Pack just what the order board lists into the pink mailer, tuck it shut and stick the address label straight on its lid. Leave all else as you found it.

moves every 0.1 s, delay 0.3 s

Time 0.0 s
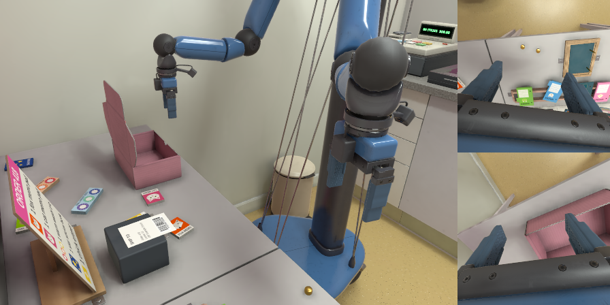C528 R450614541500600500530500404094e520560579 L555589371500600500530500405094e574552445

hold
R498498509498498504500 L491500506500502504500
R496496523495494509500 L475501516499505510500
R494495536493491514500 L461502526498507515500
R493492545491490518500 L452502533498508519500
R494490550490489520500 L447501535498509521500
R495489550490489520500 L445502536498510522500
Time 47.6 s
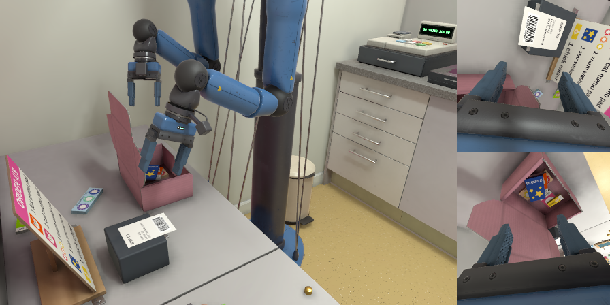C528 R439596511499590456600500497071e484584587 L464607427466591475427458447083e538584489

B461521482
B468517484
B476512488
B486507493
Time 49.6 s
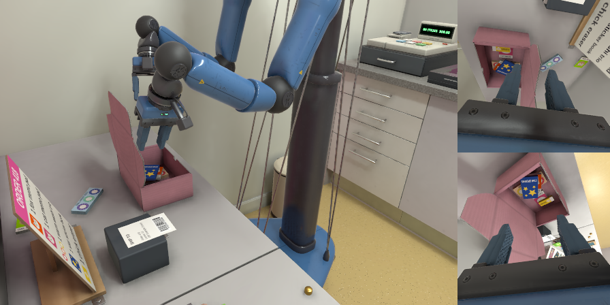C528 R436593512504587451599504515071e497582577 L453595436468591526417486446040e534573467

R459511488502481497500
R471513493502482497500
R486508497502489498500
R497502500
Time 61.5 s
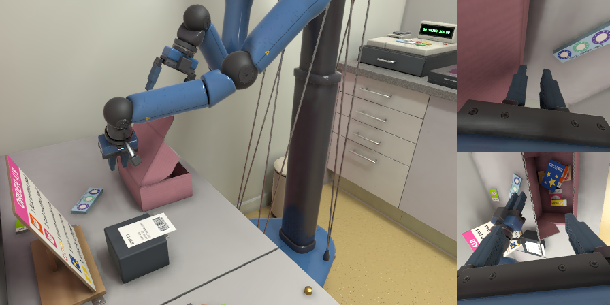C528 R455583488459588475575548545094e504580562 L422629469474587543414499448024e509558472

R482524489501500498500 L507513505
R484524491 L505507503
R489523493
R499519499498500502500
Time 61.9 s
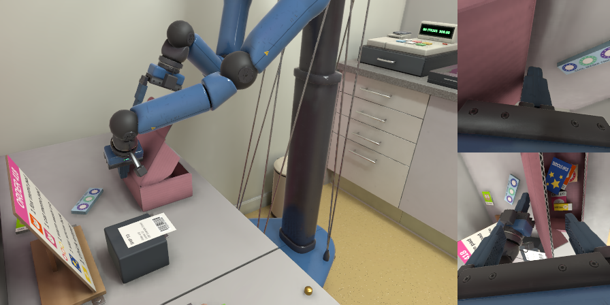C528 R446594482463590478577543547094e500579559 L424637471474587543414500448000e509558472

R508517506496500506500
R511516508494500509500
R510516506493500512500
R503517502491500516500
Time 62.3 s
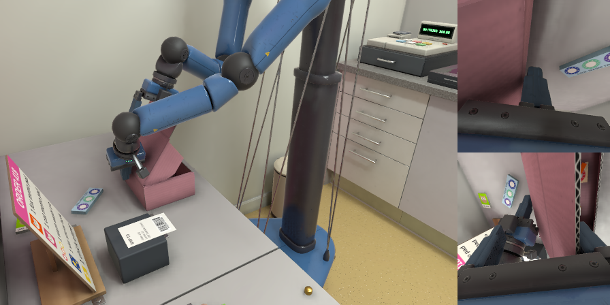C528 R443604481461589477576545546094e500579560 L424638471474587543414500448000e510559472

R495519498489500518500
R488519494489500520500
R482518492489501521500
R480513489488501521500
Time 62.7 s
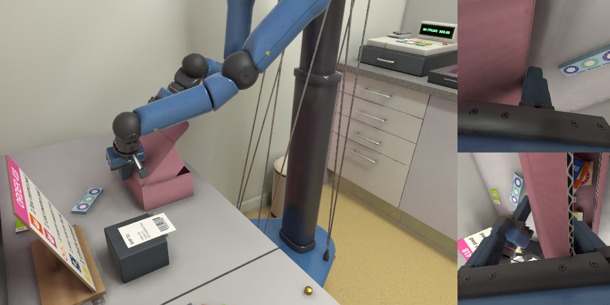C528 R447610483445576466565565539094e508583573 L424638471473587542414498448000e510559472

R481506489488501520500
R482501489488500520500
R483496488488500520500
R483493489488501519500
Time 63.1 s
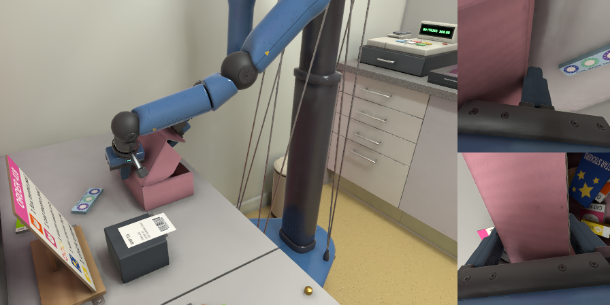C528 R441616480426550455543587526094e512584581 L424638471474587543414499449000e510559472

R484492490490501517500
R496496497497500505500
R509501506505500491500
R519501513510501483500
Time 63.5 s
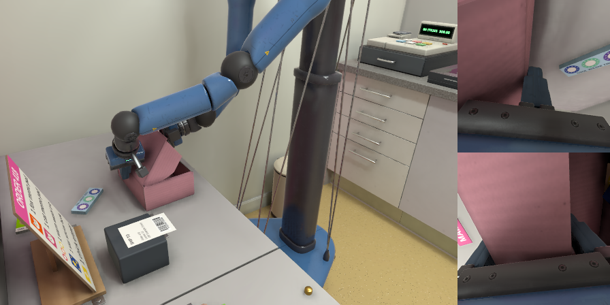C528 R434615475416519449516598510094e511584578 L424638471475587543414500449000e509558472

R528496518512501481500
R534491519511499482500
R536485520508499487500
R535478520505500492500
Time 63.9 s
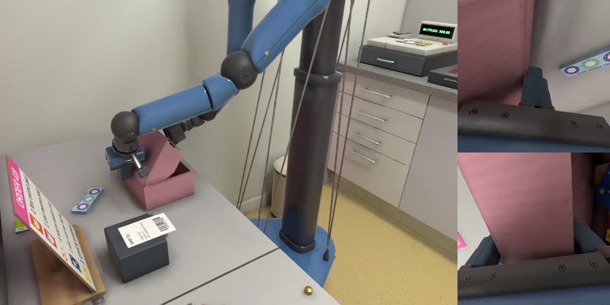C528 R438615478419534452529594517094e512584580 L424638471475587543414500449000e509559472

R532474519503500495500
R527470516503500496500
R520466512503500496500
R510465506503500495500
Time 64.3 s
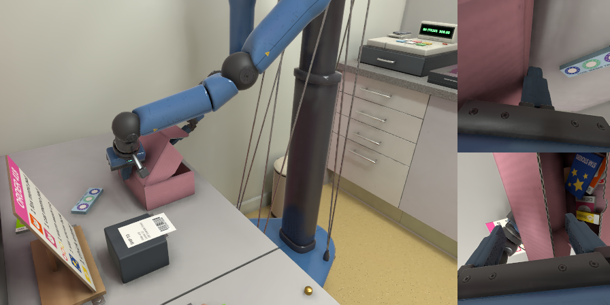C528 R453607487427552456544586526094e515584589 L425638471474587543414500448000e510559472

R497468498504500494500
R490476494503499495500
R493488495502499497500
hold
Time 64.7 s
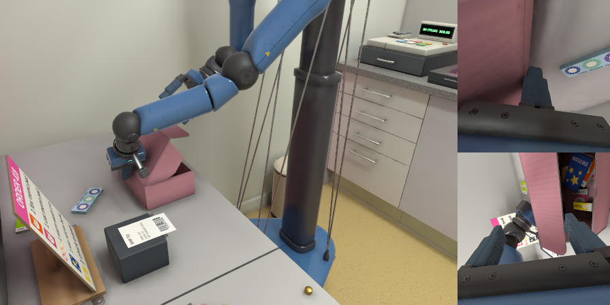C528 R460592491430558458550581530094e515584591 L425638471474587543414500448000e510559472

R501499501
hold
hold
hold
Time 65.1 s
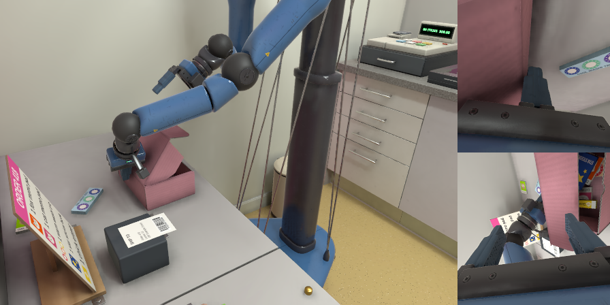C528 R457588489433562459553579532094e513584584 L425639471474587543414500448000e510559472

L501500501
hold
hold
R500500500500500500460
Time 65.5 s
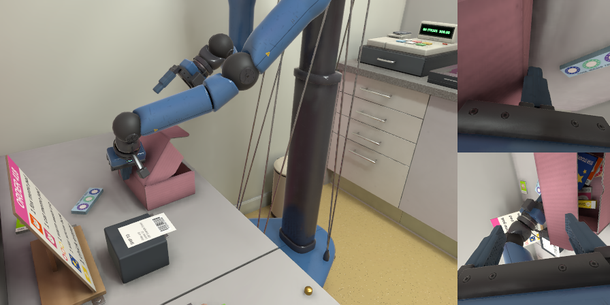C528 R457588489433562459553579532094e513584584 L425638471474587543414499448000e510559472

R500500500500500500460
R500500500500500500460
hold
R500499500500500500463
hold
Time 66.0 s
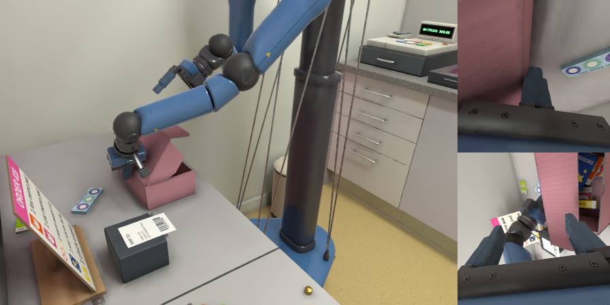C528 R457588489433562459553579532090e513584584 L425638471474587543414500448000e511560472

hold
hold
R500501500
R497506500500499500500
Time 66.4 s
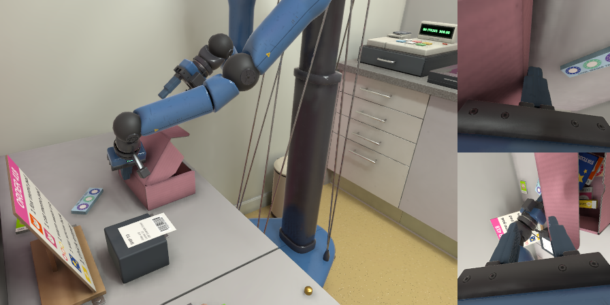C528 R457588489433562459553579532046e513584584 L425638471474587543414500448000e511560472

R492513499501497499500
R490517498501496498500
R490518497501496498500
R493519498502497497500
R496520499502499497500
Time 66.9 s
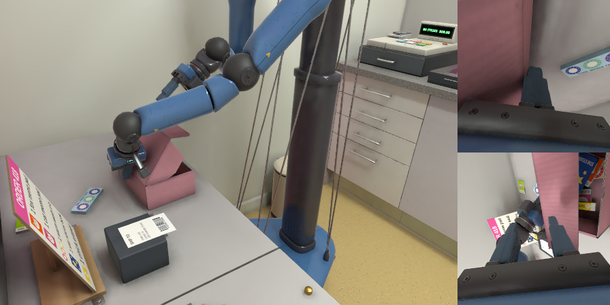C528 R455592489435563458553578535046e514584585 L425638471474587543414500448000e511560472

R498520499503500496500
R499521499504500494500 L500499500
R496520497505500493500
R492518494505500493500
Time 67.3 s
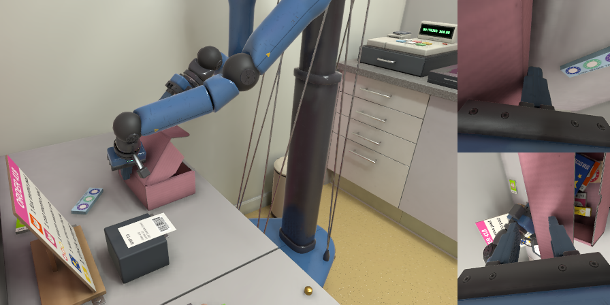C528 R452600488439567457555574538046e514584585 L425638471474587543414499448000e511560472

R494516495
R498515498
R503516502498500504500
R506516505495500507500
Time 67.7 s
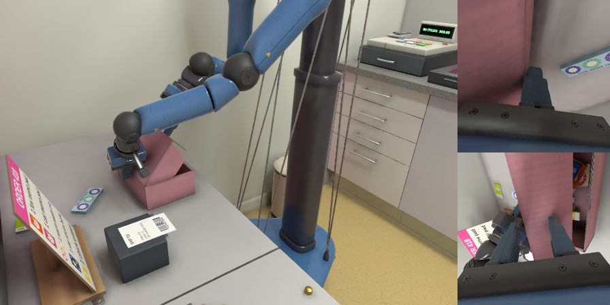C528 R450608486446575462562566543046e512584581 L425638471474587542414499448000e511560472

R506516506493500510500
R506515505492500512500
R506513504492499511500
R505511503493499509500
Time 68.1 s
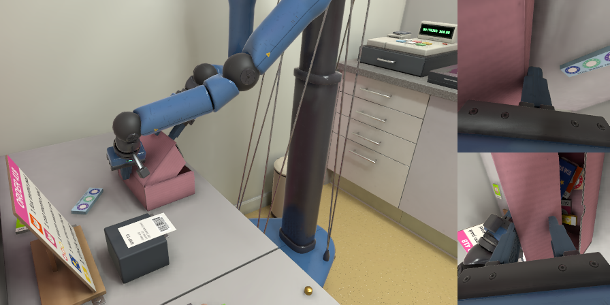C528 R452615487441570459557572540047e513584584 L425638471474587543414499448000e511560472

R504510503496500506500
R505510503
R506511504503500496500
R507511505507500489500
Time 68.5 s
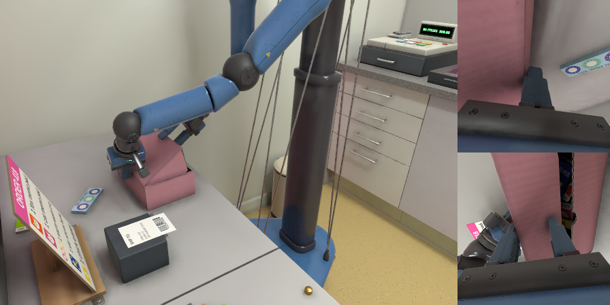C528 R454621489432556452545583532047e516584593 L425638471474587543414499448000e511560472

R507508505510500485500
R507508505511500485500
R506511504509500488500
R506517504506500492500
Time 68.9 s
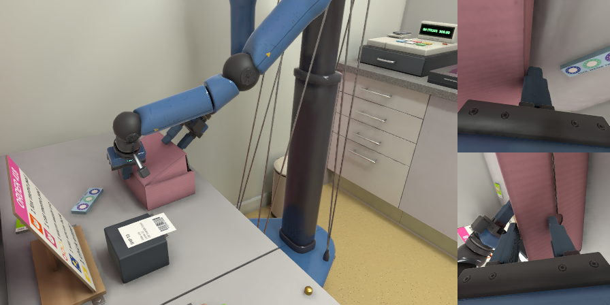C528 R457625491438565456553576537046e516584594 L425638471474587543414500448000e511560472

R505519503503500496500
R503518502
R502515501
R501511501
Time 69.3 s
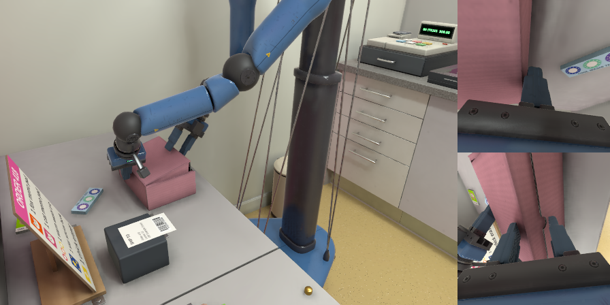C528 R459631493449578464564562545046e515584590 L425638471474587543414500448000e511560472

R501506501
hold
R500501500
hold
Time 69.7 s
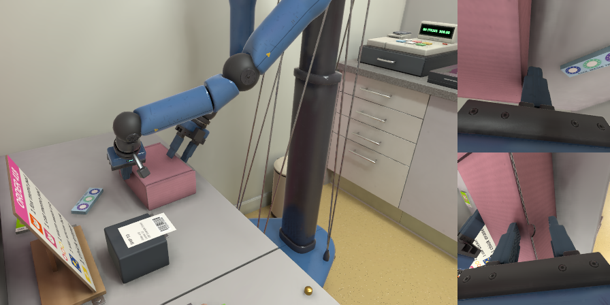C528 R460637493449578464564562545046e515584590 L425638471474587543414499448000e511560472

hold
R501484501500500499460 L497485498500500500532
R503469502500500499460 L495471496
R501468503500501499460 L498470495502498500500
R497475503500503496500 L505477494505495499500
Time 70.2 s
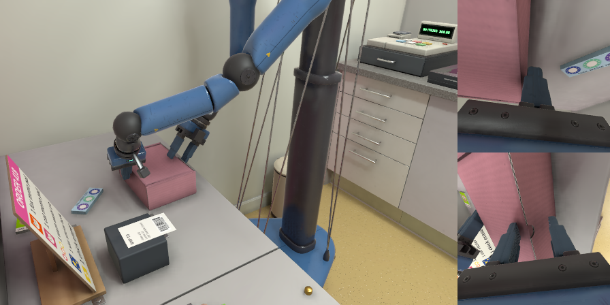C528 R460637493449578464564562545046e515584590 L425638471474587543414499448000e511560472

R483480503501507489500 L513485487512490499500
R470483503502511482465 L519492479518484499500
R463484503502514478500 L523497475521482499500
R460484503502515477500 L524497474522481499500
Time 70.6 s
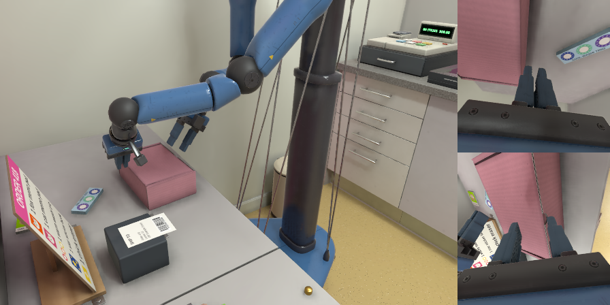C528 R460625495451580465567560544035e515584590 L424627469473585544416502445016e514562472

R460483504501514477500 L524497474522481498500
R462481505501514477500 L524497474522481498500
R465481505502513479500 L524496474523482498500
R469484504501511482500 L525496473523482498500
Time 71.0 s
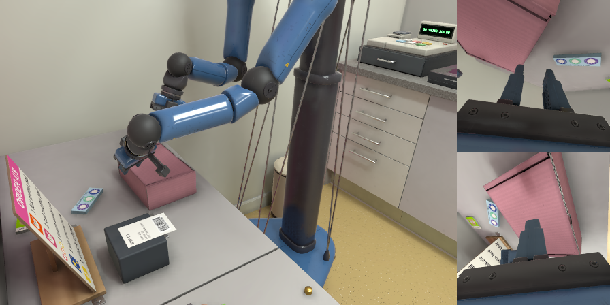C528 R445618496473593475589534530000e505583574 L434624459460570559433522429032e524567466

R482491502501507489500 L525496471522482498500
L525496471523482497500
R501499500 L525495471523482497500
L526496472522482497500
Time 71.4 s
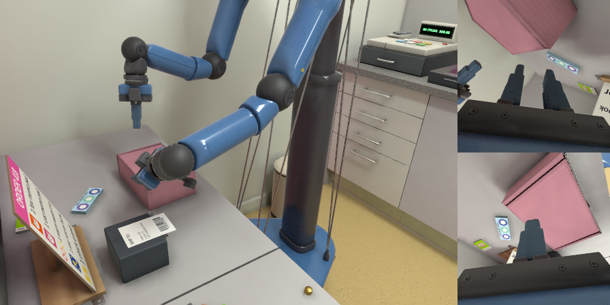C528 R429610498499598479599503511000e486577562 L444622447444550566456550425032e534570461

L526496471522482497500
L525497471522482497500
L524498470522481497500
L524499470522481497500
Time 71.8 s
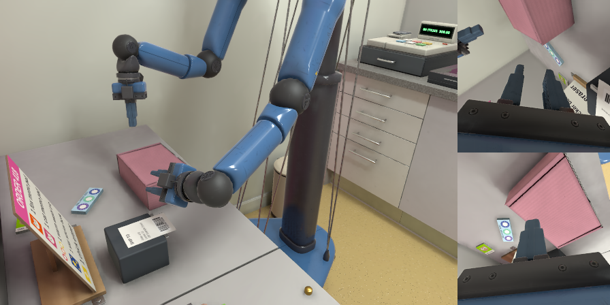C528 R428609498502598479600500509000e484575561 L456621434427530562479575438032e542572457

L526500469522481497500
L527501469522481497500
L527501469521482498500
L525501472518484498500
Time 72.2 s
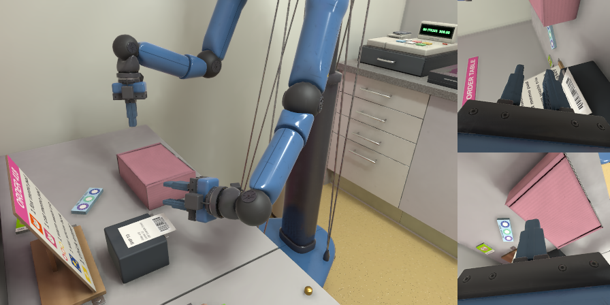C528 R428609498502598479600500509000e484575561 L467620420413515546497593464032e550574457

L515501483511490499500
hold
hold
hold
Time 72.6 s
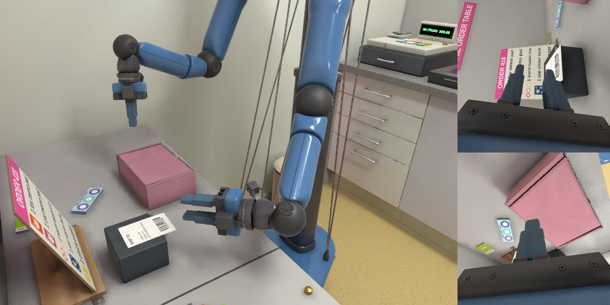C528 R428609498502598479600500509000e484575561 L478620407403508525507600496032e557576458

hold
hold
R500502500 L500502500
R500509500e500509500 L500508500e500509500
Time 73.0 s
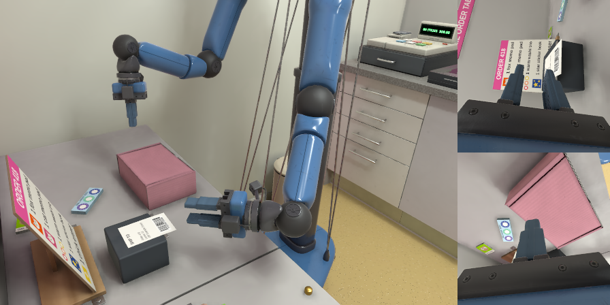C528 R428609498502598479600500509000e484575561 L479620405403507522507600499032e558577459

R500517500e500518501 L500516500e500518501
R500522500e501522501 L500522500e500521499
R500522500e501521501 L500522500e499519498
R500519500e500520500 L500519500e500520500
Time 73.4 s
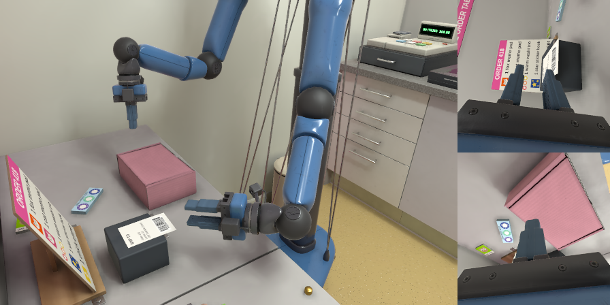C528 R428612498502598479600500509000e484577561 L479623406403507522507600499032e558578458

R500512500e499516500 L500512500e501518503
hold
hold
hold
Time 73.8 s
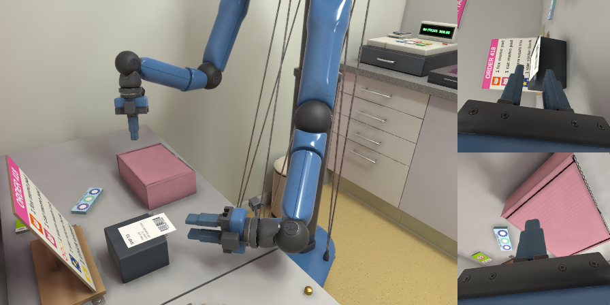C528 R428622498502598480600500509000e484586561 L479632405403507522507600499032e558587458

R501500501
hold
R500500500 L498500500
L491502502
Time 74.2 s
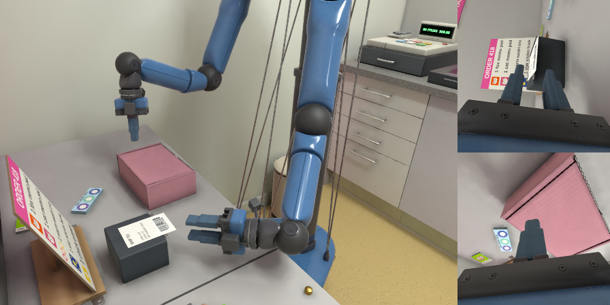C528 R428622498502598479600500509000e484588561 L479633406403507522507600499032e558589459

L485503504500501500500
L484502504
L484501504
L484501504
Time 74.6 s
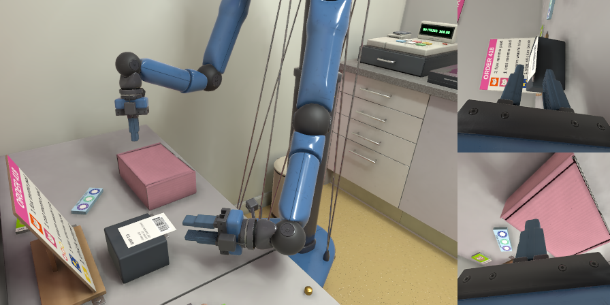C528 R428622498502598479600500509000e484588561 L477633406403507522507600499032e557589458

L486501503
L493500502
hold
hold
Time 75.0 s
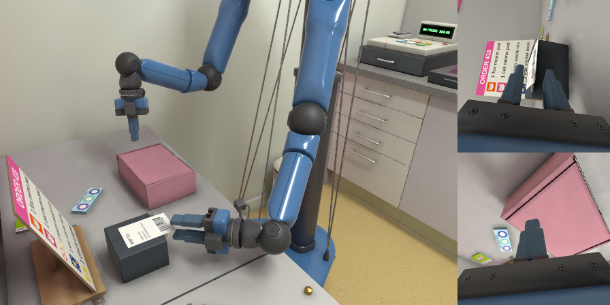C528 R428622498502598479600500509000e484588561 L469634408403507523507600499032e554587457

hold
L500500500500500500468
hold
hold
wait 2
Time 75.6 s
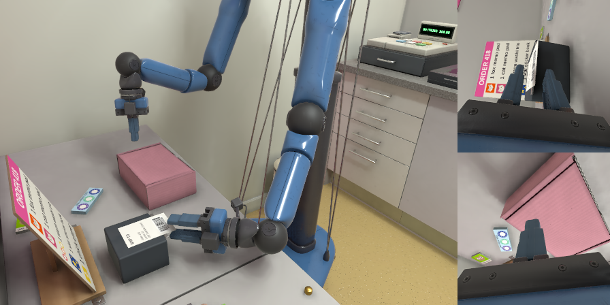C528 R428622498502598479600500509000e484588561 L468634408403507523507600499032e553587456

hold
hold
hold
L501494500
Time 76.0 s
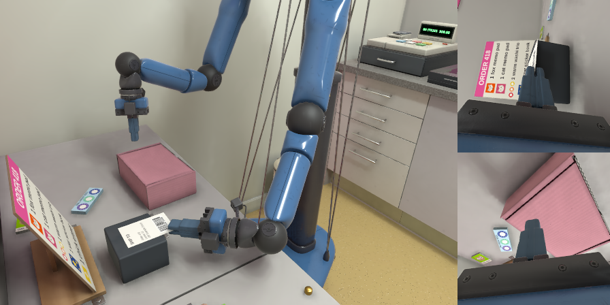C528 R428622498502598479600500509000e484588561 L468634408403507523507600499000e553587456

L501479501
L503467503499499500500
L506465506
L505470512
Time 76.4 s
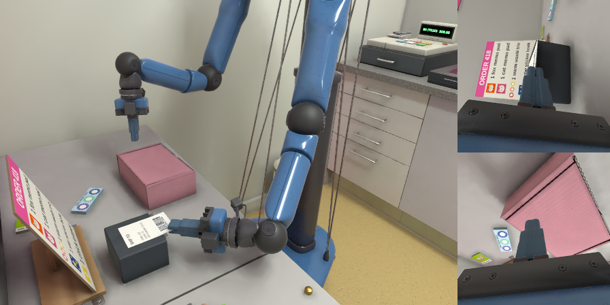C528 R428622498502598479600500509000e484588561 L468633408403507523507600499000e553588457

L499480524501500500500
L494490539502500499500
L491494552502499498500
L489494560502499498500
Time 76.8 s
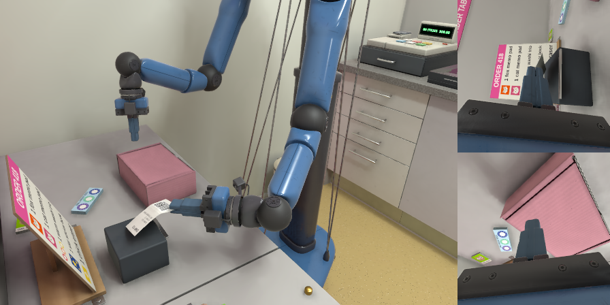C528 R428622498502598479600500509000e484588561 L470619411403508522507600498000e558592468

L489494562502499498500
L490493561502499498500
L491493560502499498500
L490494560503499497500
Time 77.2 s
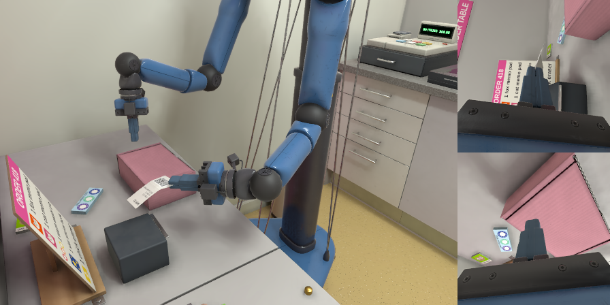C528 R428622498502598480600500509000e484588561 L466616432403510521511599501000e565597487

L490496561503499496500
L490497559503499496500
L491500554503499496500
R503499495 L492505544502500496500
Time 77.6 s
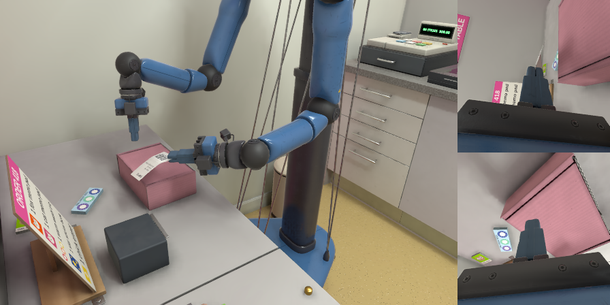C528 R428622498502598479600500509000e484588561 L462613459403514519515599504000e577596501

R508499484 L494512528502500496500
R514499472 L496517513503500496500
R518498462 L499522505504500496500
R520499460 L500524501504500495500
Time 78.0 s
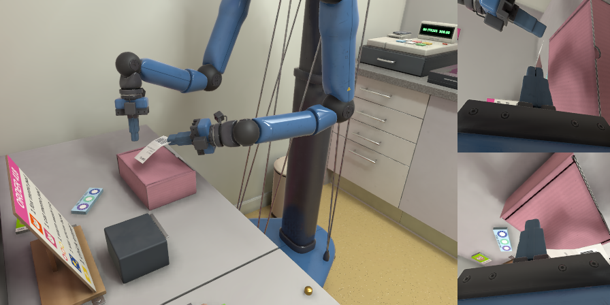C528 R428622498502598479600500509000e484588560 L458613482404520518522597508000e588595502

R517503468 L500521500503501495500
R511509479499500500500 L500515500
R505518491 L500507500501500499500
R501520498
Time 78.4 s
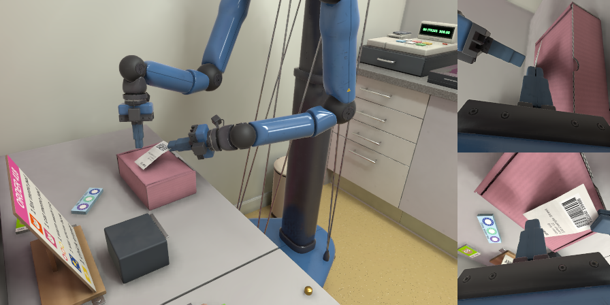C528 R436621483502598480600500509000e485585553 L457622486405525519528595514000e588595500

R500512501
hold
hold
hold
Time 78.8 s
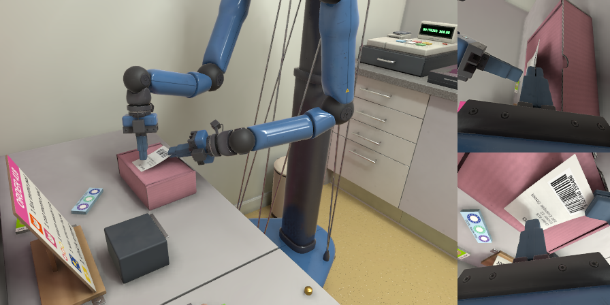C528 R439628477502598479600500509000e486585551 L457626486406527520530594515000e586595500

hold
R500504500
R500508499500499500500
R501508499
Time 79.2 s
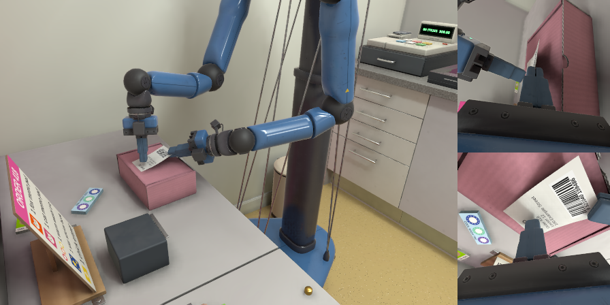C528 R439629477502598479600500509000e486585551 L457626486406527520530594515000e586595500

R501507500
R500505500
R500504500
hold
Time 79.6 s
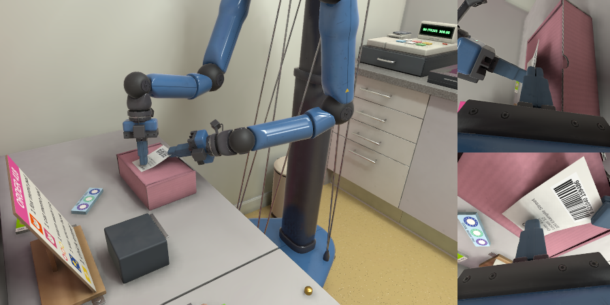C528 R439631477502598479599500510000e486585551 L457626486406527520530594515000e586595500

hold
L500499501500500500530
L500498501
L501496501
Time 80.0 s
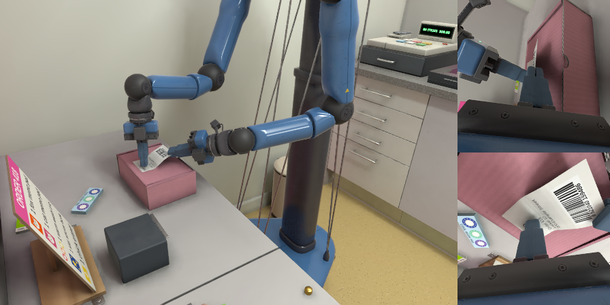C528 R439632477502598479599500510000e486585551 L457626486406527520530594515000e586595500

L501495500
hold
L503499500
L510497498
